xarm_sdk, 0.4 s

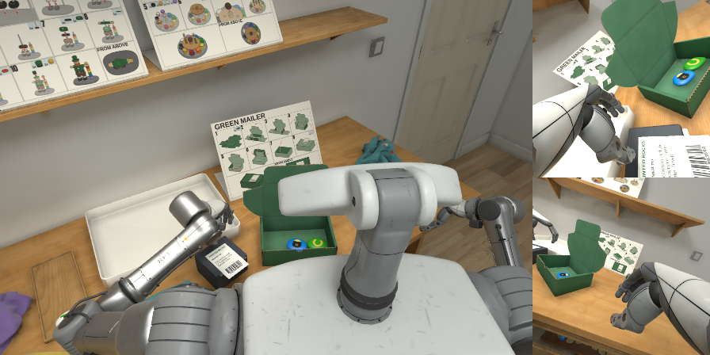R 549 -363 975, 15 45 -88, 85 39 34, 30, tips 15 27 134, 25 74 135, 6 73 135, -11 74 132. L 594 229 941, 7 -3 -100, -91 40 -8, 69, tips 12 -8 134, 25 -94 135, 7 -94 135, -12 -94 131. Base. Camera -211 137 1780, 78 -5 -62, -7 -100 -2
right.set_servo_cartesian([549.1, -362.7, 974.9, 158.8, -18.8, 122.0])
right.set_gripper_position(246)
right.move_thumb(14.7, 27.3, 134.4)
right.move_index(24.9, 73.6, 135.2)
right.move_middle(6.3, 73.5, 135.0)
right.move_ring(-11.1, 73.9, 131.6)
left.set_servo_cartesian([594.3, 229.0, 940.9, -175.5, -0.1, -113.5])
left.set_gripper_position(568)
left.move_thumb(11.7, -8.3, 134.0)
left.move_index(25.0, -93.8, 135.1)
left.move_middle(7.0, -94.0, 135.3)
left.move_ring(-11.8, -94.3, 130.9)
base.move(0.0, 0.0, 0.0)

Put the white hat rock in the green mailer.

right.set_servo_cartesian([548.9, -362.3, 974.8, 158.8, -18.8, 121.9])
right.set_gripper_position(245)
right.move_thumb(15.1, 27.3, 134.5)
right.move_index(24.9, 73.8, 135.5)
right.move_middle(6.7, 73.2, 134.7)
left.set_servo_cartesian([547.5, 345.0, 938.0, -176.0, 0.5, -113.6])
left.set_gripper_position(572)
left.move_thumb(11.5, -8.4, 134.0)
left.move_middle(7.0, -94.1, 135.3)
